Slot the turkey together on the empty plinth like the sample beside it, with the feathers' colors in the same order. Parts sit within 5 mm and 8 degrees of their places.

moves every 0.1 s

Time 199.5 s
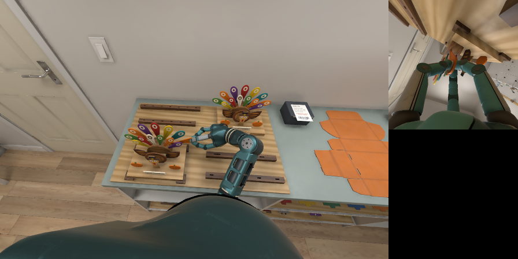C553 R499643341413548507493502400000t500489652i506503651m495503651e519645268 E520554

R488505504501497500500
R487505504
R489505502500499500500
R493503500
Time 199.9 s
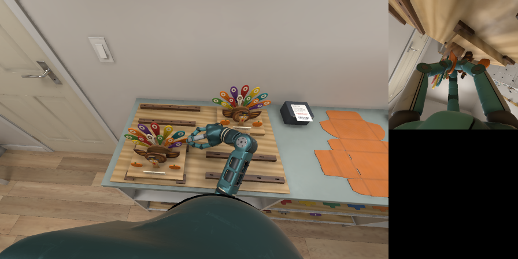C553 R495645342412548504496502400000t500489652i506503651m495503651e518645268 E520554

hold
R498501500
hold
Rt500524485i471484476m527484476
R499500500t500509495i489494493m510494493
R500500500t500499500i501500500m499500500
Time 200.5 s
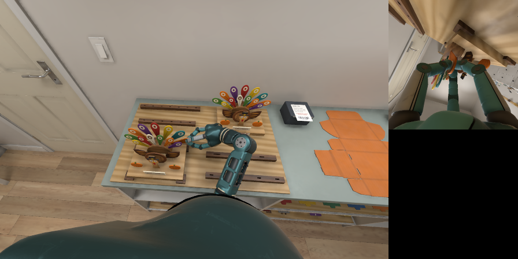C553 R494646342412548505496502400000t500489652i506503651m495503651e517645267 E520554

Rt500499500
R500499501t500499500i501501500m499501500
R504498500t500499499i501501499m499501499
R509496499t500495500i506503500m494504500
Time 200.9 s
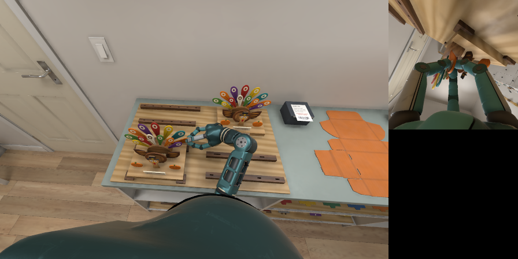C553 R495645342412548504496502400005t500485652i508505652m492504652e518645268 E520554

R514492499t500488499i513508500m486508500
R517488497t500483500i517510501m482510501
R518480493t500484500i516509501m483510501
R518473490t500492501
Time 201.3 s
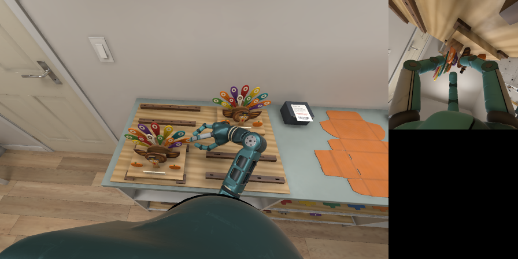C553 R501641341412548505496502400035t500472652i521512652m479512652e522643270 E520554

R514472488m495503500
R510475486
R507480488
R504486491
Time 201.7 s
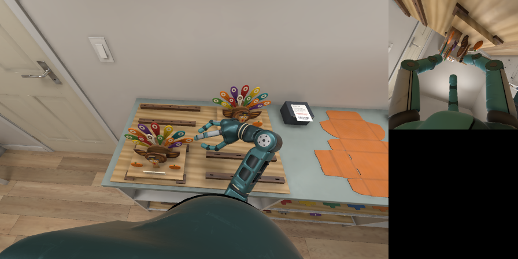C553 R507629335413548505496502400049t500466653i528516652m472516652e526642272 E520554

R502493496
R501498499
hold
hold
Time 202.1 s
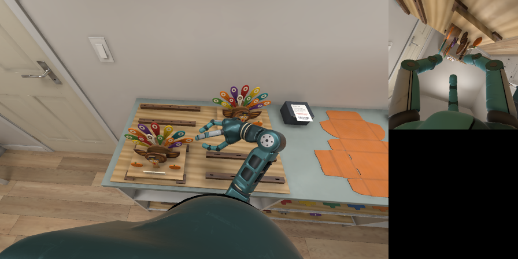C553 R508627334412548505496502400049t500467653i528516652m472516652e527641272 E520554

hold
hold
hold
hold
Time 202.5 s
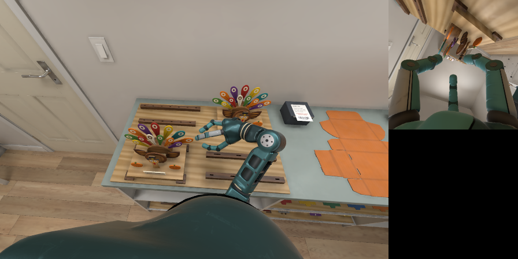C553 R508627334412548505496502400049t500467653i528516652m472516652e527641272 E520554

hold
hold
hold
hold
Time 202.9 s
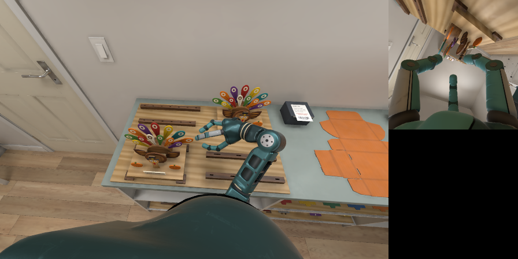C553 R508627334412548504496502400049t500467653i528516652m472516652e527641272 E520554

done
